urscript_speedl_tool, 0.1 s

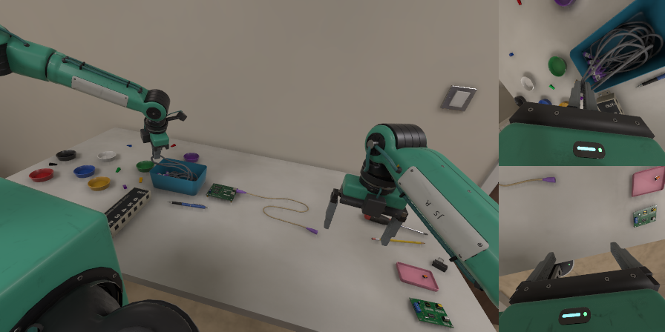R 270 359 381, 0 100 0, 95 0 -31, 110. L -289 419 753, -18 94 28, 54 34 -77, 7. Base. Camera 1346, 5 50 86, 100 -10 0

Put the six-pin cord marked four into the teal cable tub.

speedl(in_tool([0.000, 0.000, 0.000, 0.00, 0.00, 0.00]), a=5) # right
rq_move(0) # right
speedl(in_tool([-0.011, 0.011, -0.004, -0.19, -0.81, -0.83]), a=5) # left
rq_move(240) # left
set_base([0.000, 0.000, 0.00])
